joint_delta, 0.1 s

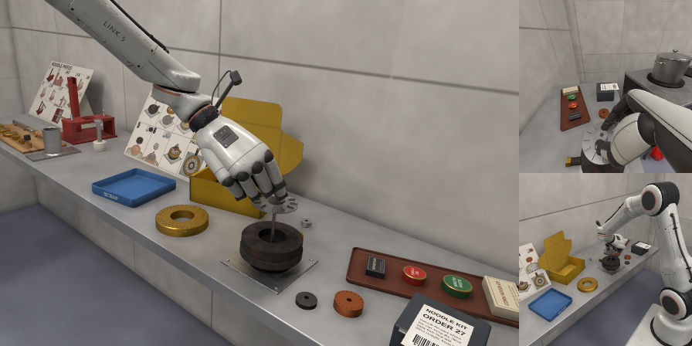R joints 21 22 109 -82 51 144, 617 -375 972, 50 -25 -83, -45 -89 0, 9, tips 22 46 175, 23 88 177, 9 64 89, -14 61 80, -31 59 72. Torso joints 509. Camera -5 -717 1285, 80 49 -36, 54 -84 7

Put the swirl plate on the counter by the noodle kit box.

R485491478527545462491t502518494i502479493m500500500r500500500l501500500
